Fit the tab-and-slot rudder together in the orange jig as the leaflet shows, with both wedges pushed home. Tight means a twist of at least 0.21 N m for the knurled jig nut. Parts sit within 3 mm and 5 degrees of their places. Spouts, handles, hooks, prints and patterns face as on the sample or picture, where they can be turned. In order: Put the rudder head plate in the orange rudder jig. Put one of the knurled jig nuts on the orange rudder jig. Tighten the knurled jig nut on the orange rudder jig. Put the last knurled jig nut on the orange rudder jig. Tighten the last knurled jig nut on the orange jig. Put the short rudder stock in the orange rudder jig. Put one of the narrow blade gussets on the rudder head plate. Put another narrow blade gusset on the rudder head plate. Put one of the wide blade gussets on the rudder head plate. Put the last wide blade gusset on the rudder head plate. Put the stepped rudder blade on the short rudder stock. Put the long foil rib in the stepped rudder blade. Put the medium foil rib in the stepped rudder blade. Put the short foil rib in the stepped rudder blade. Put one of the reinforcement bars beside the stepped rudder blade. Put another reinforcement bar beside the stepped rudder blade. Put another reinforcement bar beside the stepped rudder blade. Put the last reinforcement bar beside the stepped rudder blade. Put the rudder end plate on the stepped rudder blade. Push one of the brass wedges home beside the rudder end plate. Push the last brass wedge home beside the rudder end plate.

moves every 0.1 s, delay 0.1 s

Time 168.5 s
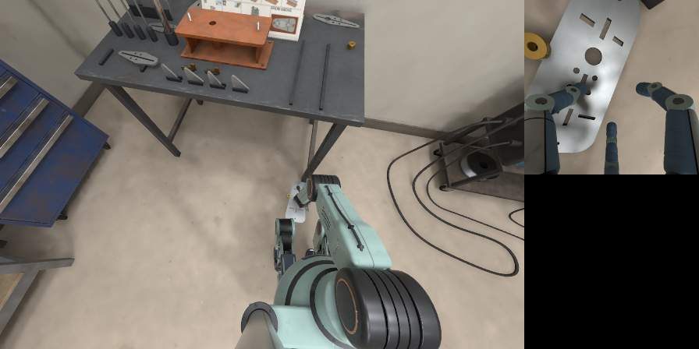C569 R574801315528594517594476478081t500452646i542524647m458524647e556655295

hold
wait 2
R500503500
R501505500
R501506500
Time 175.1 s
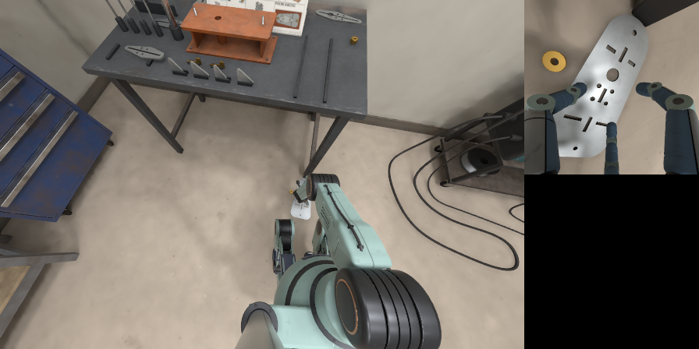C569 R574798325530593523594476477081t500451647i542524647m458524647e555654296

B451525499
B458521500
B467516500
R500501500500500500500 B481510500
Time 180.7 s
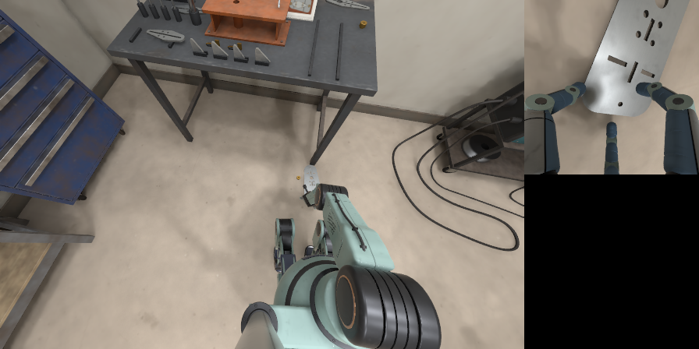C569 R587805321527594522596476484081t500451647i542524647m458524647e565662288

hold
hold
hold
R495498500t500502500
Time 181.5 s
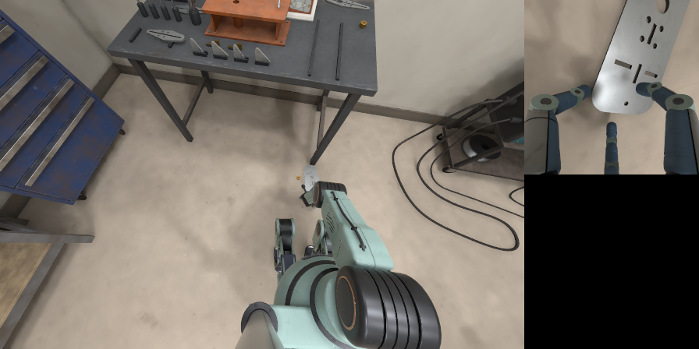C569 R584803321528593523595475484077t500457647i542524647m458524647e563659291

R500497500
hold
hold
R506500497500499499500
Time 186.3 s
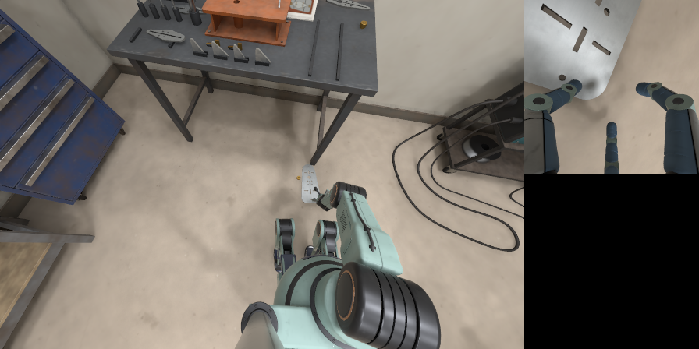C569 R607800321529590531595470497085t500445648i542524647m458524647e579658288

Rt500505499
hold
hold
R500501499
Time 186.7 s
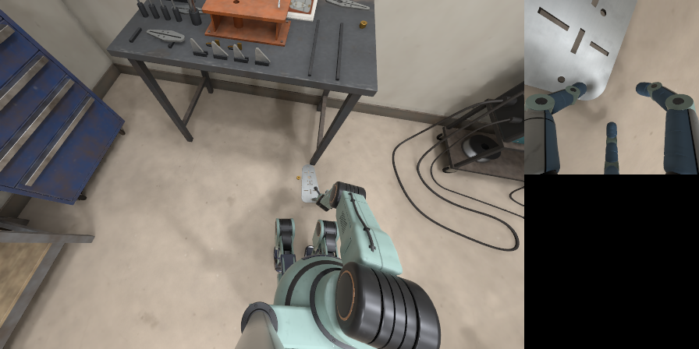C569 R607800321530590532595470495081t500451647i542524647m458524647e578658288

hold
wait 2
Rt500503501i499500500m501499500
Rt500519504i495499503m504497503
Rt500542503i486495507m513492507
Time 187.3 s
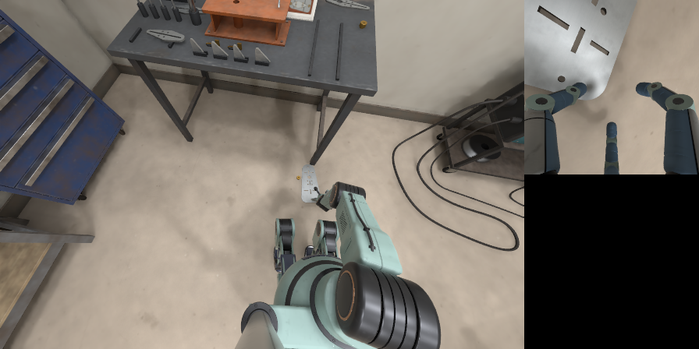C569 R607800321530590532595470495081t500452647i542524647m458524647e578658288

Rt500561494i475490508m523486508
Rt500562482i475489506m524486506
Rm518489502
Rt500524484
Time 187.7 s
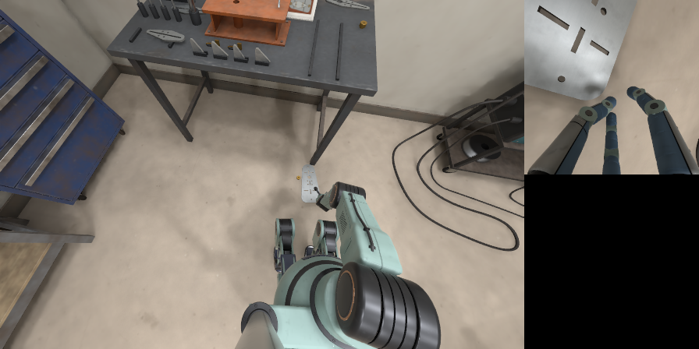C569 R607800321530590532595470495030t500510646i524518656m474514656e578658288

Rt500508494i493497498
Rt500497502i489493492m510494492
Rt500485510i494494480m506497480
Rt500473514i503497463m500501462
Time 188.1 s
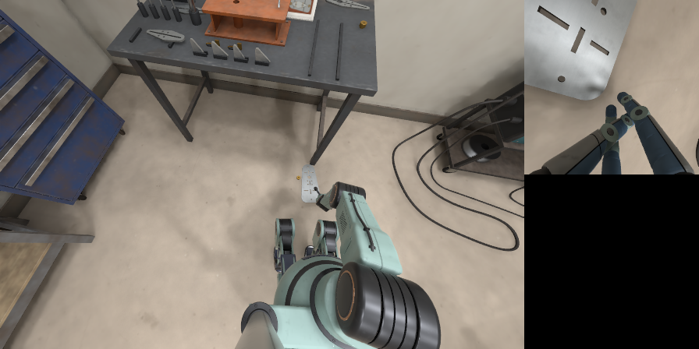C569 R607800321530590532595470495025t500531632i510511654m486507655e578658288

Rt500472513i510502460m492506461
Rt500478509i509505470m491507471
Rt500483508i501504485m499504485
Rt500495501i503503497m497502497
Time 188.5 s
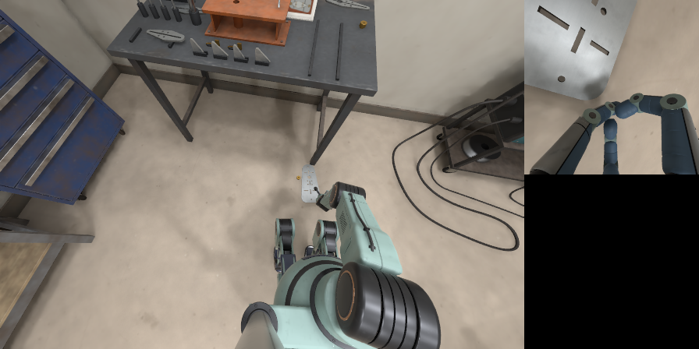C569 R607800321530590532595470495008t500505646i514507613m486508614e578658288

Ri502501498m499501498
R499500499500501501500
R496501498500503502500
R492501496500504504500
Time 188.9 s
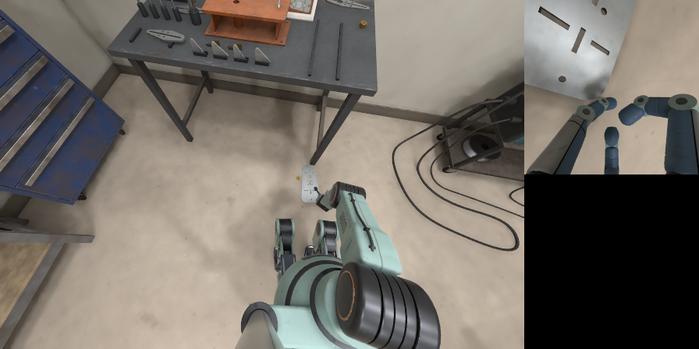C569 R606800320529590532596471493009t500500647i517509608m484510609e578658288

R489501495500506506500
R487501495500507506500
R487502496499507506500
R487502496499506507500
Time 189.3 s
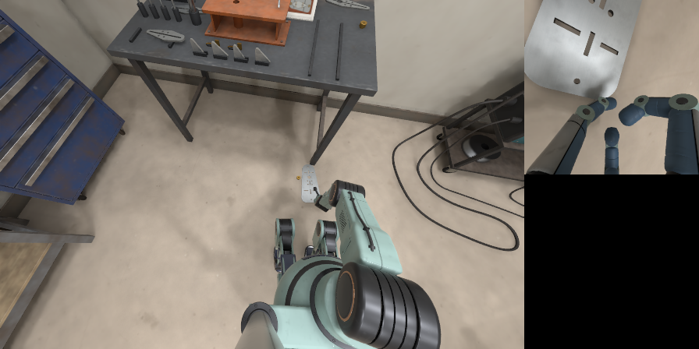C569 R601801318525592529597479485010t500500647i517509608m484510608e577657289

R488502495500506507500
R489501495500506506500
R491501496500505505500
R494501497500504503500
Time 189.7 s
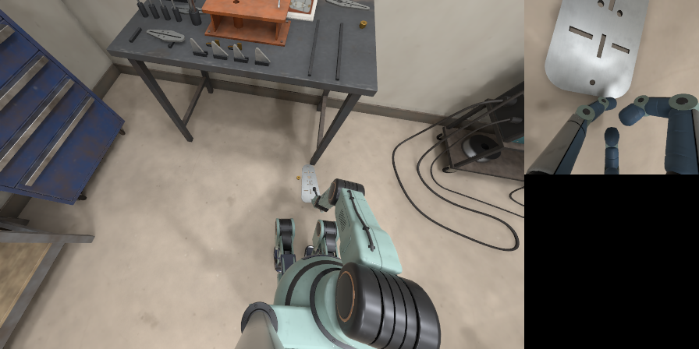C569 R596802316518595527596488476010t500500647i517509608m484510608e577656290

R497501498
hold
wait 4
R500500501
hold
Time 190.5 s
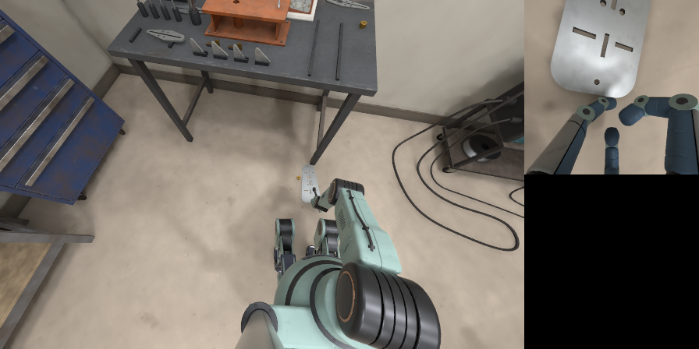C569 R595802316517595526596490474010t500500647i517509608m484510608e576656290

hold
hold
B503496500
B508488500
R500500500 B514480500
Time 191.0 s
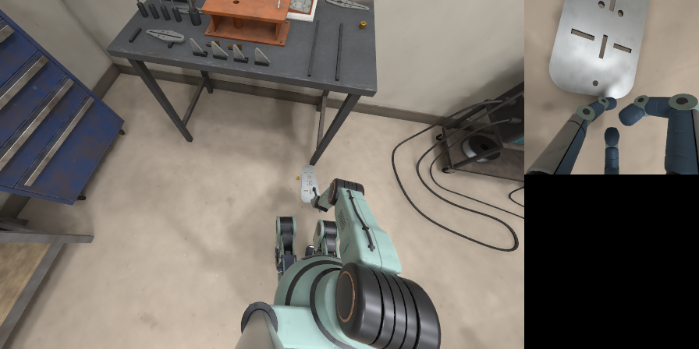C569 R595802316518595526596490474010t500500647i517509608m484510608e576656290

B517475500
B517475500
B514479500
B509486500
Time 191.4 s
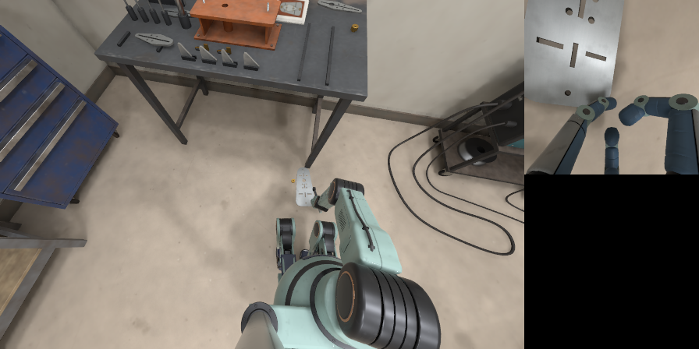C569 R595802316517595526596490474010t500500647i517509608m484510608e575656290

hold
hold
hold
hold
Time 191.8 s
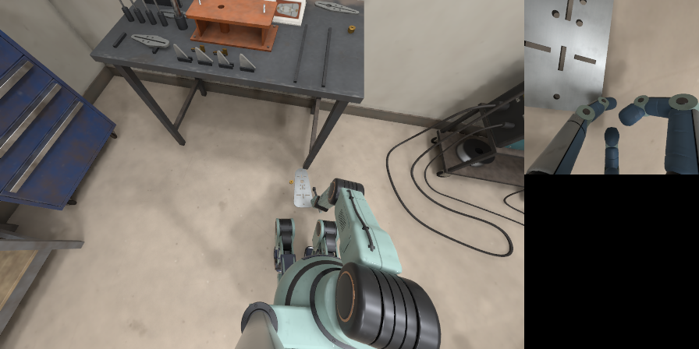C569 R595802316517595526596490474010t500500647i517509608m484510608e577656291

hold
R500506500
R499511499
R499513499
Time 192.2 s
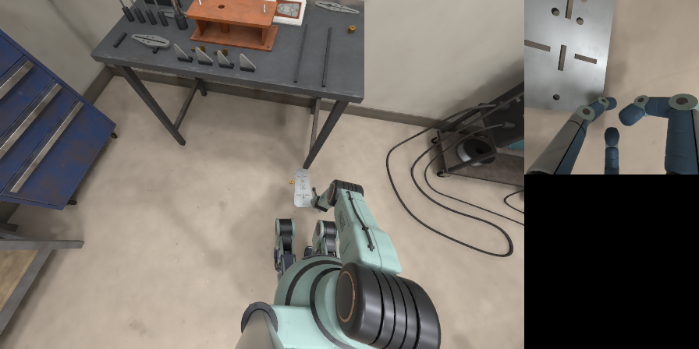C569 R595804316517595526596490474010t500500647i517509608m484510608e576657289

R498513499
R496509499
R494504499
R493501498
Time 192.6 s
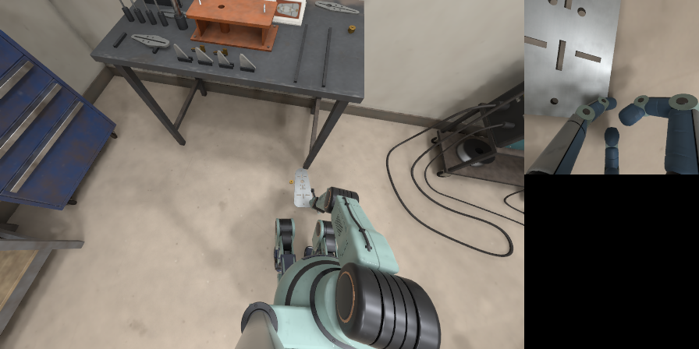C569 R594808315517595526596490474010t500500646i517509608m484510608e574663284

R492500498
R491500498
R491500498t500495503
R492500498
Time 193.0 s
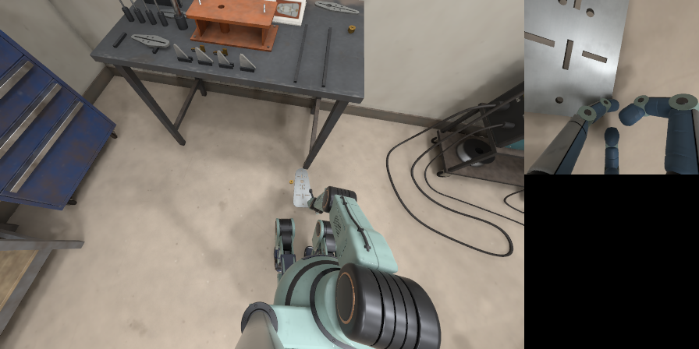C569 R590808314518595526596489473012t500504644i517509608m484510608e572663285

R492500498t500493504
R491500498t500492504
R490501498t500491505
R491501498t500490505
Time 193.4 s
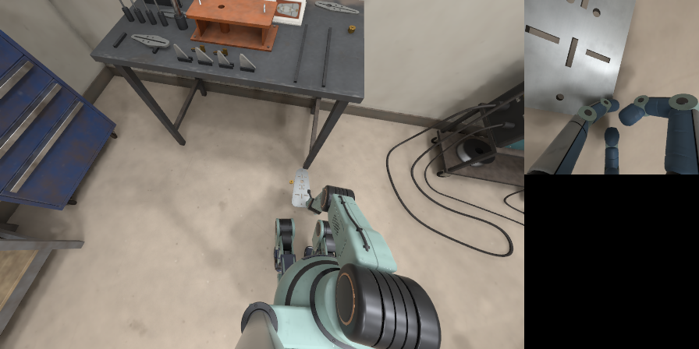C569 R587808313518595526596489473012t500504644i517509608m484510608e571662286

R491500498
R491500498499500501500t500488506
R493501499t500487506
R496501500t500487506
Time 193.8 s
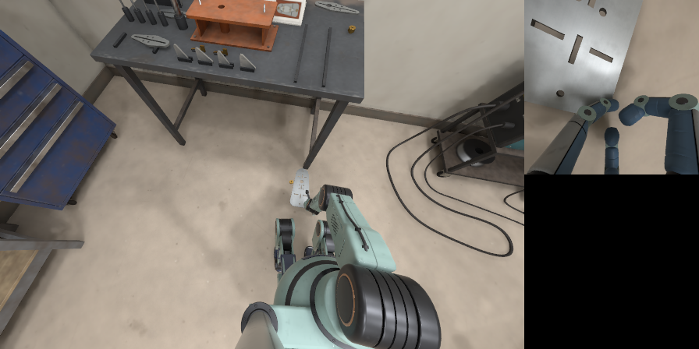C569 R585808313517595526596490473012t500504645i517509608m484510608e569662287

R497501500t500486506
Rt500486506
Rt500486507
R500500501
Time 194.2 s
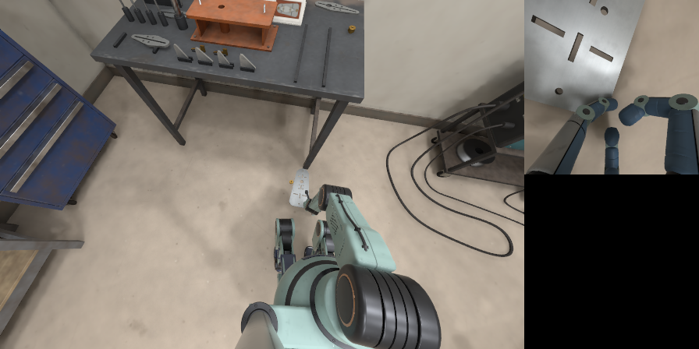C569 R584808312517595525596490473011t500502645i517509608m484510608e568662287

R504498500
R506495499t500487506
R505492498
R503490497
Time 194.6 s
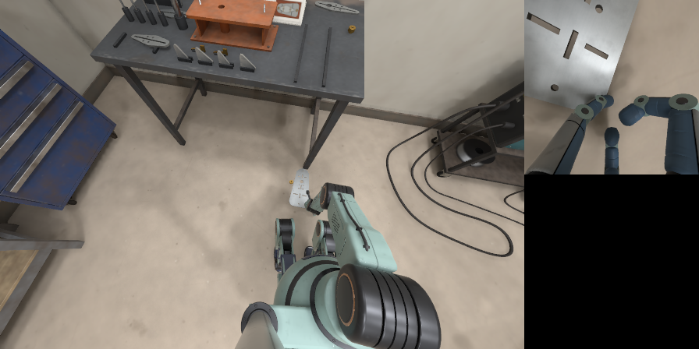C569 R586807312517595525596490473014t500493650i517509608m484510608e570660288

R502493498t500501500
Rt500509496
Rt500511495
hold
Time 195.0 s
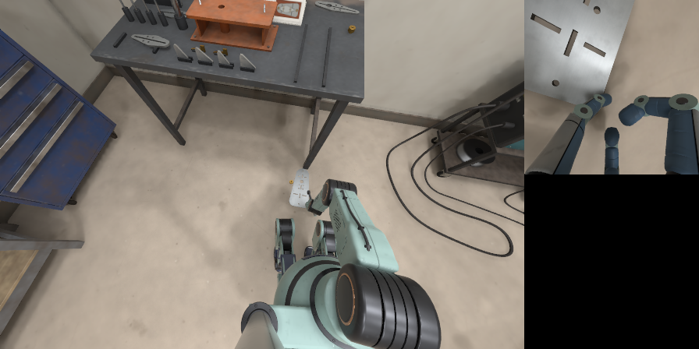C569 R586804311517595525596490474013t500494650i517509608m484510608e571657291

R499500500
R495499501500499499500
R491498502500498499500
R488498503500498499500
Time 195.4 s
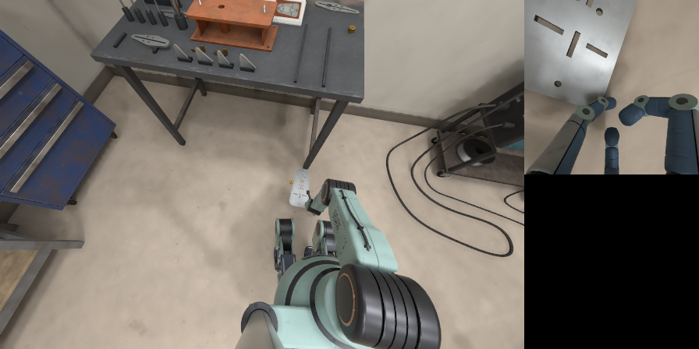C569 R585804311517595526596489474010t500500647i517509608m484510608e570657291

R487498503500498499500
R487498503500498499500
R486498503500498499500
R488499503
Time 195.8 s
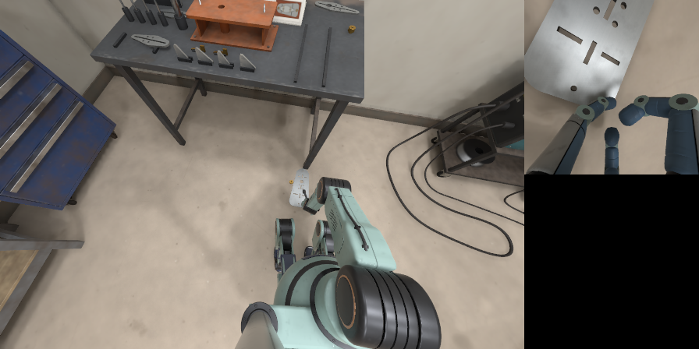C569 R579803312518595526597488477010t500500647i517509608m484510608e566656293

R490499502500499499500
R494499501
hold
hold
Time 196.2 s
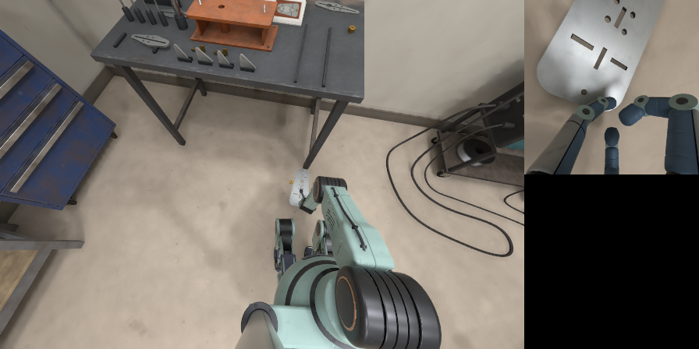C569 R576803313519595527597487478010t500500647i517509608m484510608e562656294

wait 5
B498503500
B493509500
B486517500
B481523500
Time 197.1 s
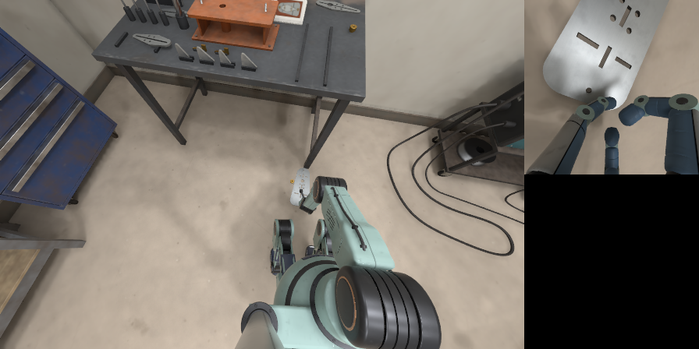C569 R575803313519595526597487478010t500500647i517509608m484510608e563656294

B481524500
B485520499
B492511499
hold
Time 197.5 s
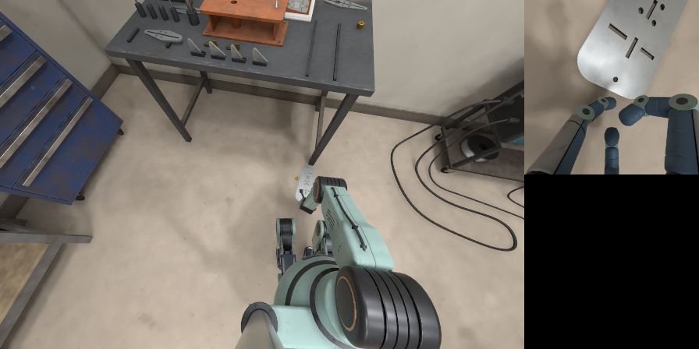C569 R576802313519594527597487478010t500500647i517509608m484510608e563656294

hold
hold
hold
hold
hold
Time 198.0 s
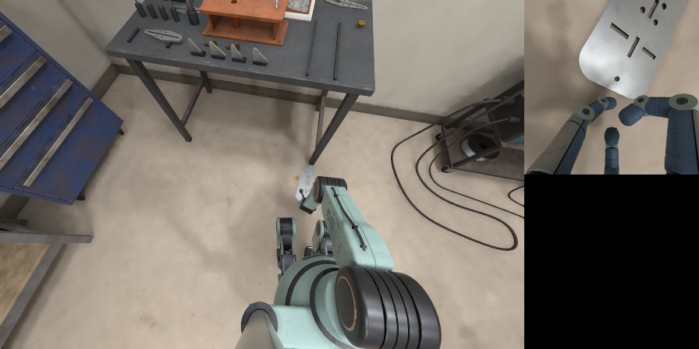C569 R576803313519595526597487478010t500500647i517509608m484510608e562656294

R500503500
R499505501
R499506501
R500505501
R500505502
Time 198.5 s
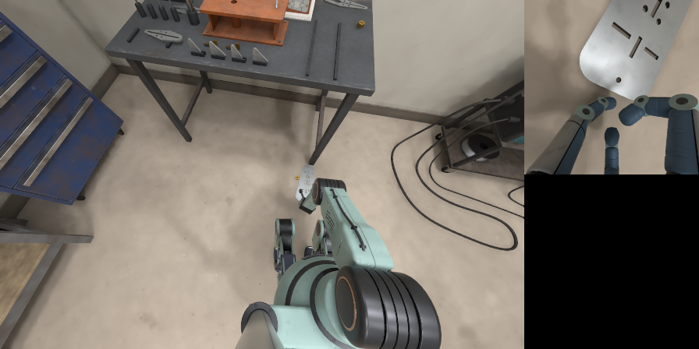C569 R575804313519595526597487478010t500500647i517509608m484510608e562658292

R499506501
R499506500
R500505500
R500504501
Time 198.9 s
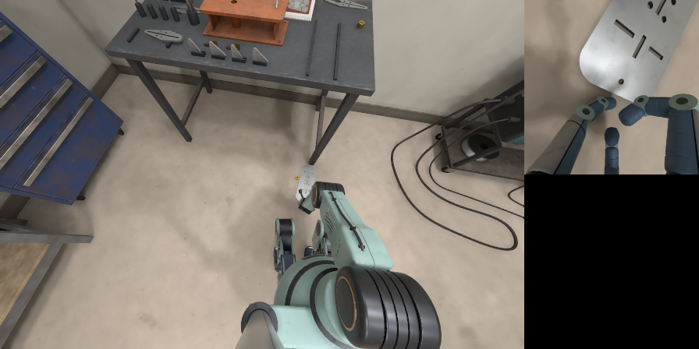C569 R575807314519595526597487478010t500500647i517509608m484510608e561660290

R500504500
R500504500
R500503500
R500500500
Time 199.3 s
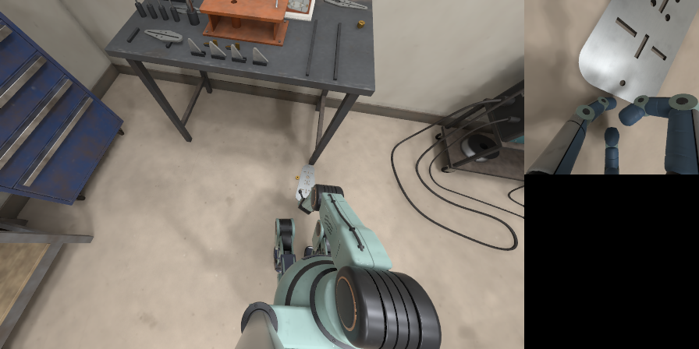C569 R575808314519595526597487478010t500500646i517509608m484510608e561662288

hold
hold
hold
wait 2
R501500502499501500500
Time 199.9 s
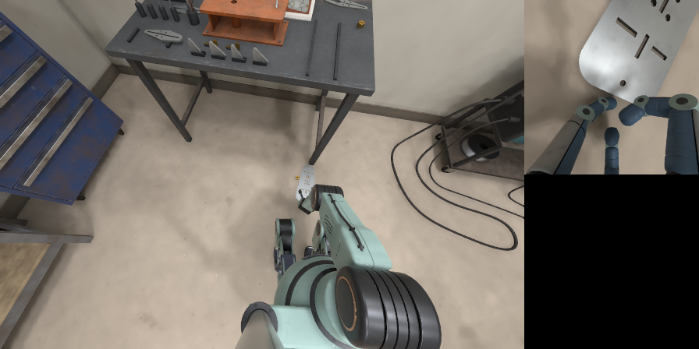C569 R575808314519595526597487478010t500500646i517509608m484510608e561662288

R502499505
R502499507
R502499506
R502498508
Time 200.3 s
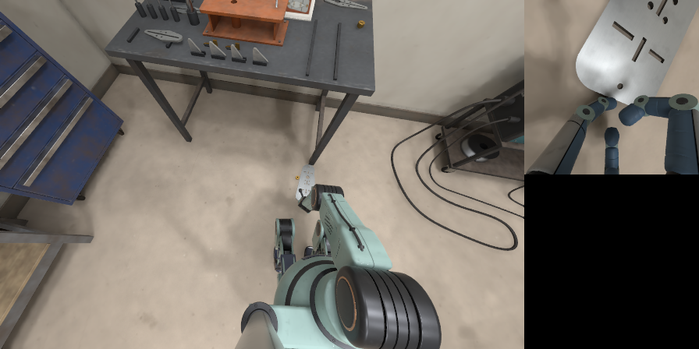C569 R576808315519595525597487478010t500500646i517509608m484510608e561662288

R503497511501499500500
R504496514
R505495517
R505495520
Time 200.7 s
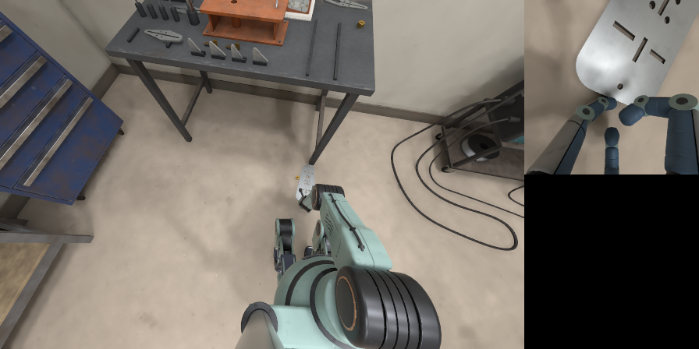C569 R576808315518596523597487479010t500500646i517509608m484510608e562662288

R505494522t500499501
R505493523
Rt500497502
hold
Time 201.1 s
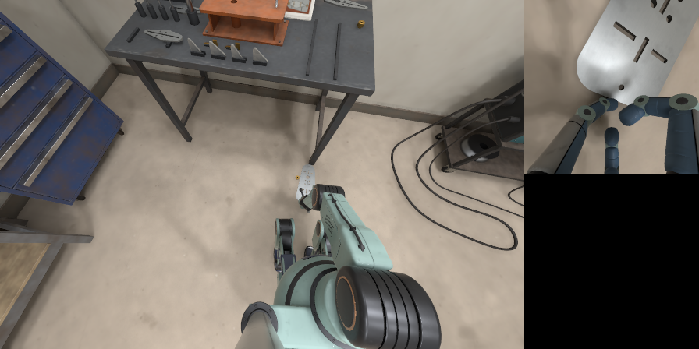C569 R576808315518596522597487478011t500502645i517509608m484510608e562662288

Rt500496502
Rt500495503
hold
R506493525t500495503
R506492527t500495503
R506490528t500494503
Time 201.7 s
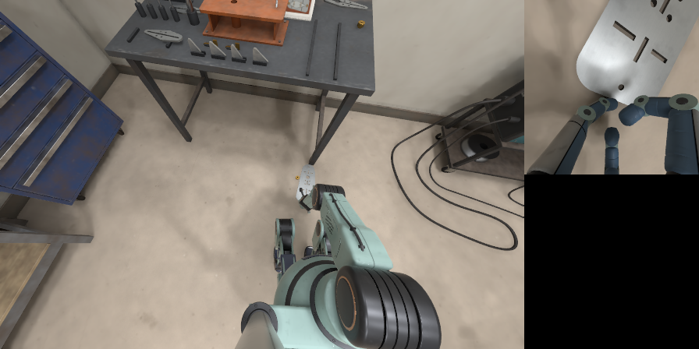C569 R576808315518596521597487478011t500502646i517509608m484510608e562662288

R506488529
R506485530506498498500
R506484530
R506486530t500496502
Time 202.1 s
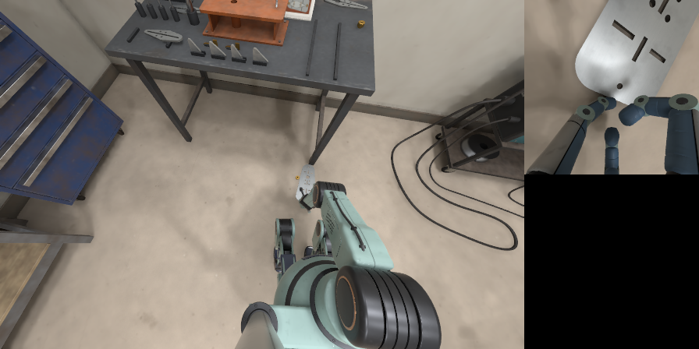C569 R576806315517596520597487479010t500500647i517509608m484510608e563660290

hold
hold
hold
R507488530
R507483530506500498500
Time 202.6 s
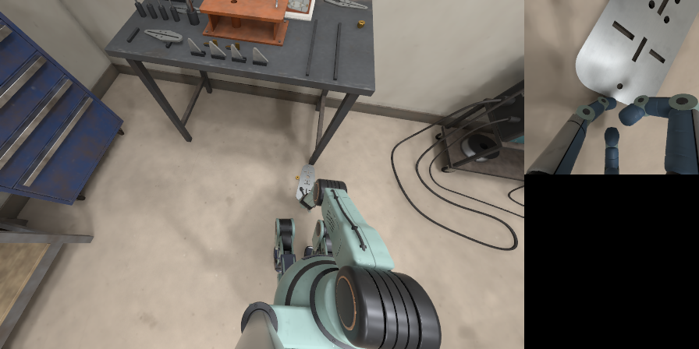C569 R576805315517596520597487479010t500500647i517509608m484510608e563658291

R506480531
R506480531505499498500
R506479531
R506479530
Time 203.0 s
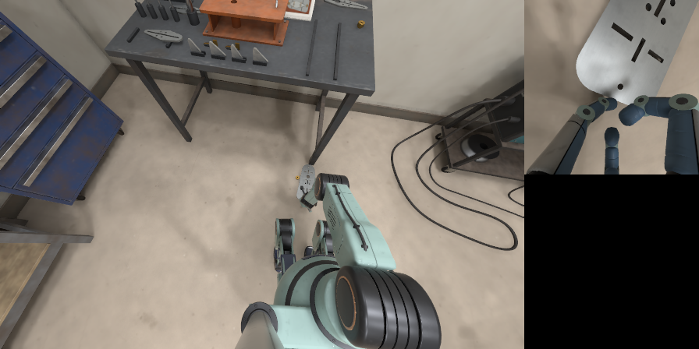C569 R577800316517597518597487479010t500501646i517509608m484510608e563653296

R506481530506499499500t500493504
R506484529505499499500
R506489528t500490506
Rt500489506
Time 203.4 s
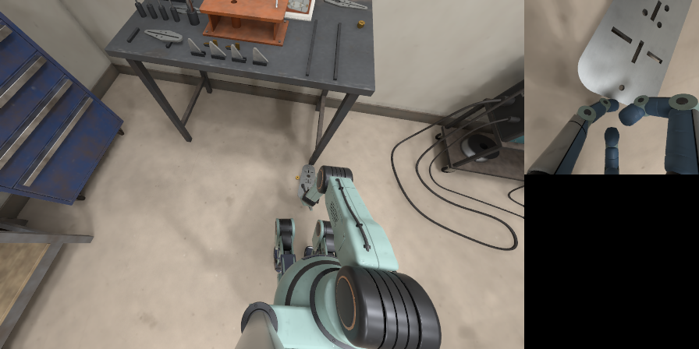C569 R577794317517597517597487479012t500504644i517509608m484510608e564646300

Rt500487507
hold
R505495527t500485507
R503493528506499498500t500485508
R499492529506501499500t500485508
R494493531506503499500t500485507
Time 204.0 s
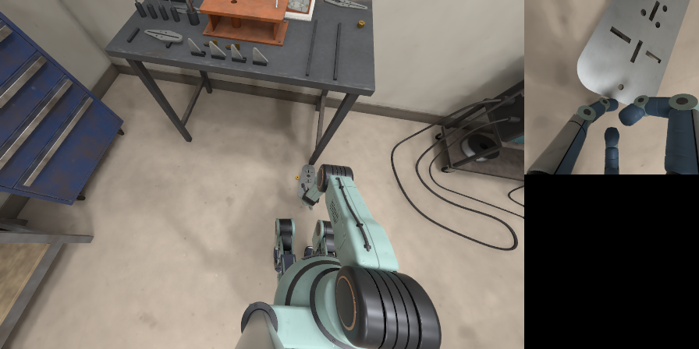C569 R576794317517597517597487478011t500502645i517509608m484510608e564646301

R490495532507505499500
R485495533507507500500
R482495535507508500500
R480496537507510500500
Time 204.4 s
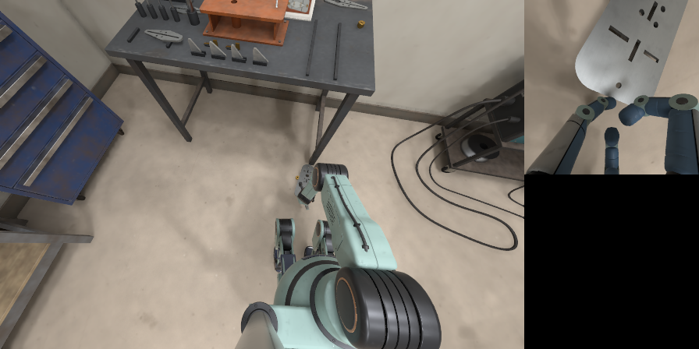C569 R570793319517597516595488470010t500499647i517509608m484510608e559645302

R478496538508511500500
R479496540508511500500
R480496540507511500500
R482496541507512499500t500488506
